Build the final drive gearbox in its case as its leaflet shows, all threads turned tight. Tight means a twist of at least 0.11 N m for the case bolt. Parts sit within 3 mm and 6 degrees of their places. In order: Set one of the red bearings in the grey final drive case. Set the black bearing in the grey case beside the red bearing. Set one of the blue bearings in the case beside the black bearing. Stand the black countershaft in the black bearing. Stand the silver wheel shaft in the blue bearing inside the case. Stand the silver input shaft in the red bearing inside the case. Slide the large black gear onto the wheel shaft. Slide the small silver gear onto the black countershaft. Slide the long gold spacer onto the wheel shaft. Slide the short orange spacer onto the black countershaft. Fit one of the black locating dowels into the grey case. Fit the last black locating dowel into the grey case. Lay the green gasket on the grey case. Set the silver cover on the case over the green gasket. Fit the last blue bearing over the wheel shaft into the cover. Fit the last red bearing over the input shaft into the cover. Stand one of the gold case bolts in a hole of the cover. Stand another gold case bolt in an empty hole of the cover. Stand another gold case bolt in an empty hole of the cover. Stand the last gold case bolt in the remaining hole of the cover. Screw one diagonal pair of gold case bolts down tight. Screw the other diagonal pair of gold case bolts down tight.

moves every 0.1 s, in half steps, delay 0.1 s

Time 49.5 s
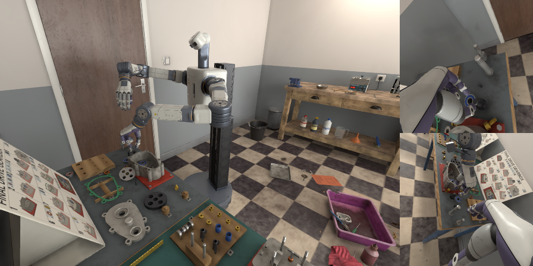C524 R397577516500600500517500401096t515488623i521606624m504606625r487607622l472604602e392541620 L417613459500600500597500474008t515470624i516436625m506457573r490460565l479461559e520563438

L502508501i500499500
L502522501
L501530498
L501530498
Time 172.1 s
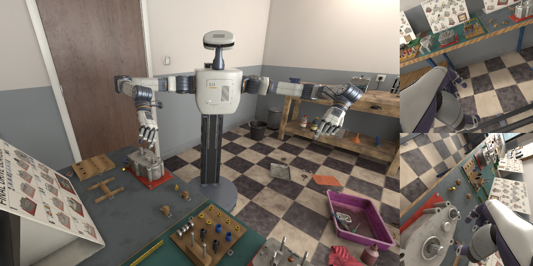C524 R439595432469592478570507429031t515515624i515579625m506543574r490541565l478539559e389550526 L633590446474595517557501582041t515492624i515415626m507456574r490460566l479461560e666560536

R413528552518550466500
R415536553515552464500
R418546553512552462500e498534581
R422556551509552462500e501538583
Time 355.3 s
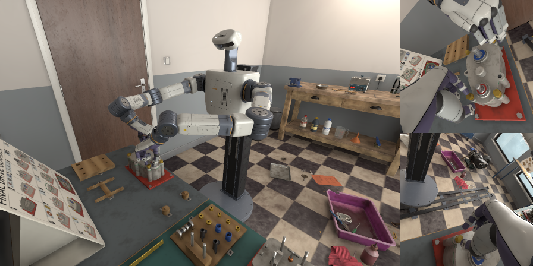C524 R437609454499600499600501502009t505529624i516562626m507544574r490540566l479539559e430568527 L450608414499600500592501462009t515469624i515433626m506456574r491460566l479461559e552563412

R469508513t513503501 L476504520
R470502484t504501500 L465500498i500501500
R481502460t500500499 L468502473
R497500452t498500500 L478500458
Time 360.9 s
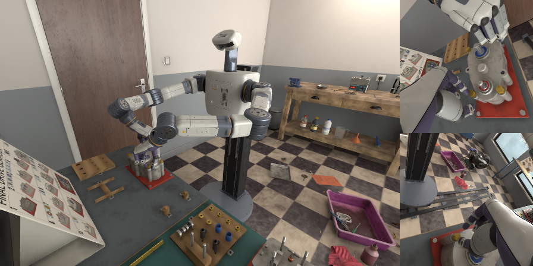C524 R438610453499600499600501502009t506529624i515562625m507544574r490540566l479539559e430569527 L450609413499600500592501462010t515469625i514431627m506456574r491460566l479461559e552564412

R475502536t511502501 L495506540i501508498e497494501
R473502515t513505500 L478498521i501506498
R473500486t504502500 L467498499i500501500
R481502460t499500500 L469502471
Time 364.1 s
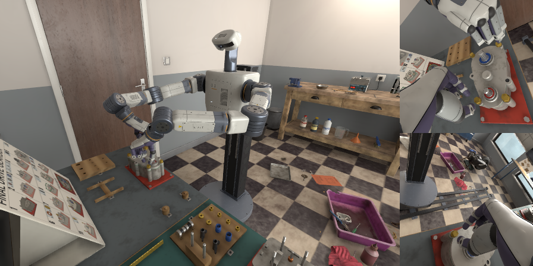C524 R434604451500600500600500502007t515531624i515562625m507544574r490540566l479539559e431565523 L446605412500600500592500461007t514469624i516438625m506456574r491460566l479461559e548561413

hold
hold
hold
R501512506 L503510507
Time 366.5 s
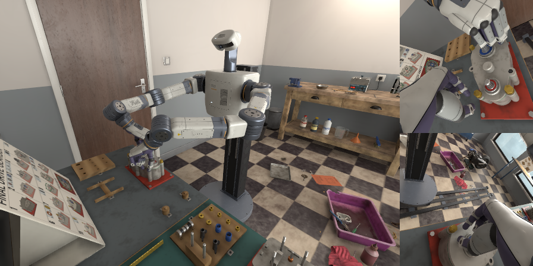C524 R436611448500600501600500502006t515531624i515562625m507544574r490540566l479539559e435567519 L446610409500600501592500461006t514468625i515438625m506456574r491460566l479461559e546564414

R508498549 L524498543t501501500
R488502543 L507504546e513494495
R475502536t511504500 L496508538i501507499
R473502515t512507500 L478500521
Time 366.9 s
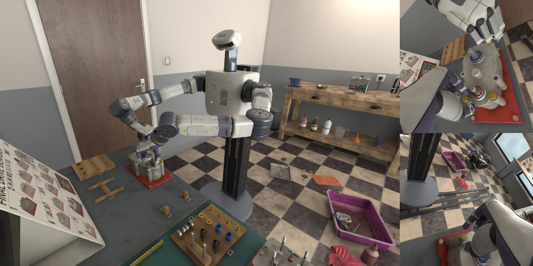C524 R436610456499600500600501502010t511528625i515562625m507544574r490540566l479539559e429570529 L450610416500600500592500461008t515469624i515436626m506456574r491460566l479461559e552564412

R473500486t503502500 L467498499i500501500
R481502460t499500500 L468500473
R495502451 L476502457i500499500
R509500451i499498500 L494502452
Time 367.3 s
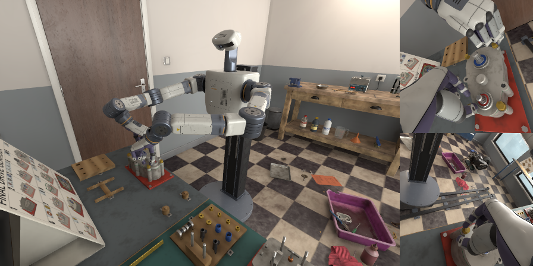C524 R432610454500600501600500503009t516532624i516568626m507544574r490540566l479539559e431568526 L444609416500600500592500461009t521472625i515438626m506456574r491460566l479461559e546564414

R518504464i500493499 L507506451t492497499
R525504488i500498500 L521512476t494498499
R528500516 L531502504t499499500
R519496542e467518552 L533496530
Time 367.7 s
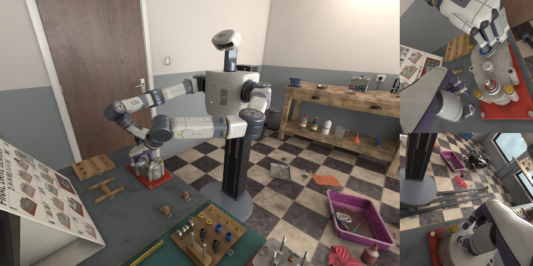C524 R436611448500600500600500502006t516531624i515562625m507544574r490540566l479539559e435567519 L447611409500600501592500461006t514468624i516438626m506456574r491460566l479461559e546564414

R507498551e465514558 L524496543
R488500543e473504547 L507502546
R477502537t510504500 L496502541i501508498
R474500514t509507500 L478496521i500505499
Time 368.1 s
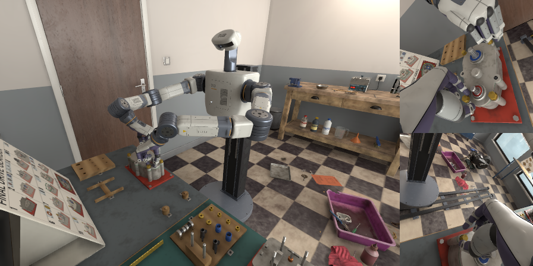C524 R436611456499600500600501502010t512528625i515562625m507544574r490540566l479539559e428570529 L450611416500600500592500462007t515468624i515436626m507456574r491460566l479461559e552564412

R474500485t502502500 L467500502i500501500e465492512
R481502460t499500500 L468502473
R494502452 L476502457
R509500458 L492500451
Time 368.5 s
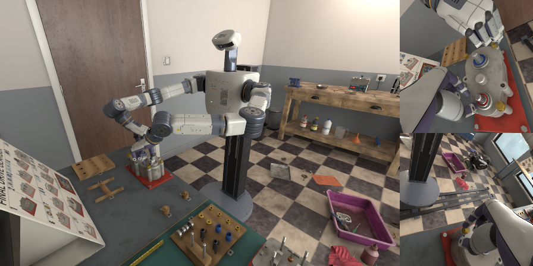C524 R432610454500600501600500503009t516532624i516568627m507544574r490540566l479539559e430568526 L444610416501600500592500461009t522471625i515438626m506456574r491460566l479461559e546564414

R515502474500502500500i500493499 L505506450t492498499
R512494496 L520512470t490499499
R504480515i500499500 L529502503t497500500
R504468519i500501500 L535496531t499500500
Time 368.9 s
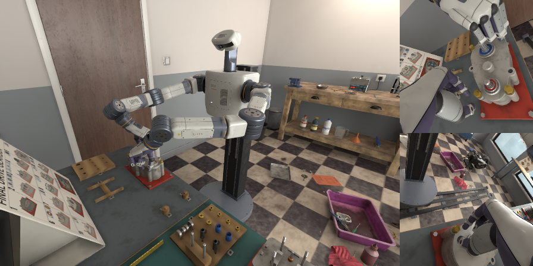C524 R434610449500600500600500502006t515531624i516561626m507544574r490540566l479539559e433567521 L446611409500600501592500461007t514468624i515438626m506456574r491460566l479461559e546564414

R503466509 L527498542
R501480498 L508502544t501500500
L493504534i501508498
R500500500 L475500519
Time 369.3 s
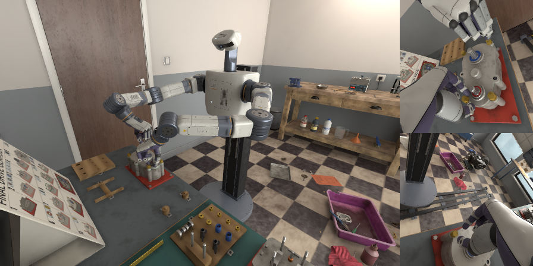C524 R434604451500600500600500502007t515531624i516562626m507544574r490540566l479539559e431565523 L450610416500600500592500462007t514468624i515437626m507456574r491460566l479461559e552565412

L467500502i500501500e465492512
L470500477i500499500
L477500463
L494500459i500499500
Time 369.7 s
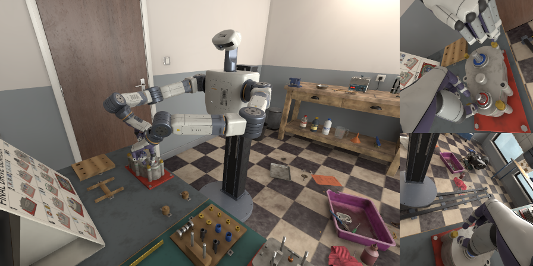C524 R434604452500600500600500502007t515531624i516563626m507544574r490540566l479539559e431565523 L444610416501600500592500461010t522472625i516438625m506456574r491460566l479461559e547564414

L508502464t492496499
L512496486t491493498
L510482510t498498499
L507468515t499500500
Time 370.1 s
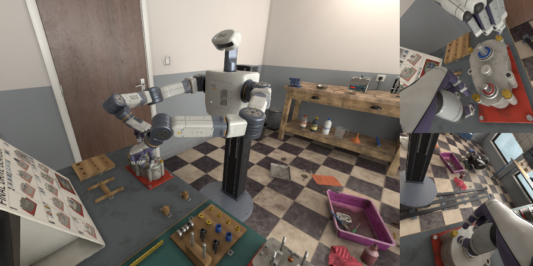C524 R434605451500600500600500502007t515531624i516563626m507544574r490540566l479539559e431565523 L446610411500600500592500461006t514468624i516438625m506456574r491460566l479461559e546564414

L504468508t501501501
L500480500
hold
hold
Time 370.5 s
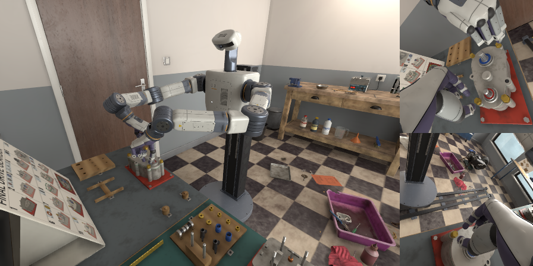C524 R434604451500600500600500502007t515531624i516563626m507544574r490540566l479539559e431565523 L446604412500600500592500461007t515469625i516438625m506456574r491460566l479461559e548561413

L502500501
hold
hold
hold
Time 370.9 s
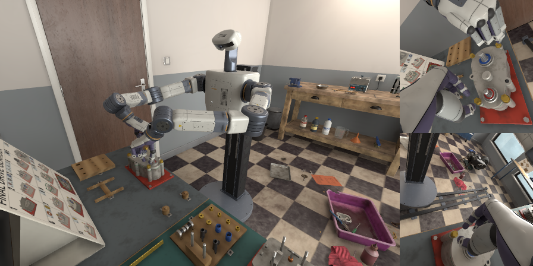C524 R434604452500600500600500502007t515531624i516563626m507544574r490540566l479539559e431565523 L447604413500600500592500461007t515469625i516438625m506456574r491460566l479461559e548561413

R499514504500460500500e522484471 L501514503
R500526510500428500500e540474445 L503524507
R504528505500442500500e534484453 L504530505
R504526498 L502524497
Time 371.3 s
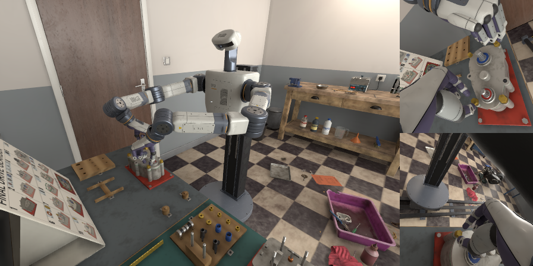C524 R434608453500600500595500532007t515531624i516563626m507544574r490540566l479539559e435563518 L447607414500600500592500461007t515469625i516438625m506456574r491460566l479461559e548563413

R503518488 L493514488
R509506480 L489504478
R516500487 L504502481
R520500506 L522500493
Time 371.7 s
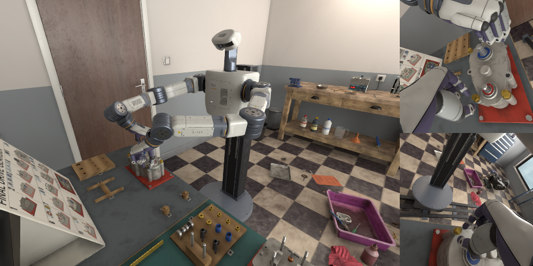C524 R436611450500600500593500536007t515531624i516563626m507544574r490540566l479539559e440562513 L446610410500600500592500461007t515469625i516438625m506456574r491460566l479461559e547564414

R507500532e458508547 L528500516
R489500544e455498552 L520498538
R473500540 L507500551
R468498529t508505500 L496500548i501508499e497494501
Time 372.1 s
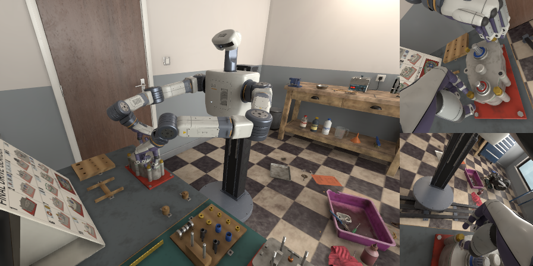C524 R436611455500600500593500536012t509526625i516563626m507544574r490540566l479539559e434563519 L450610414500600500592500462011t515469625i514431626m506456574r491460566l479461559e552564412

R472498502500500500500 L480498522i500506499
R479500474t501501500 L466500496i500501500
R496502453 L467504470
R511500452 L476502457
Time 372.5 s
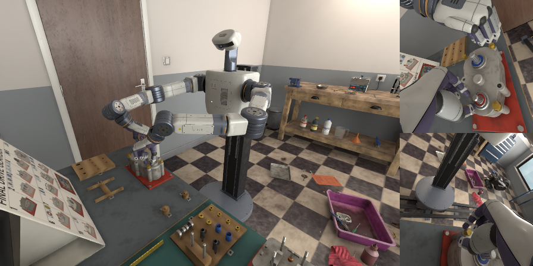C524 R431611454500600500593500536007t516532625i516563626m507544574r490540566l479539559e436562517 L445610417500600500592500461008t517470625i515438625m506456574r491460566l479461559e548564414

R528500459t499500500i499497499 L493502454
R530504470i499492498 L507506451t492496499
R525508495i500497499 L522514471t491498499
R519502525 L530502501t497499500
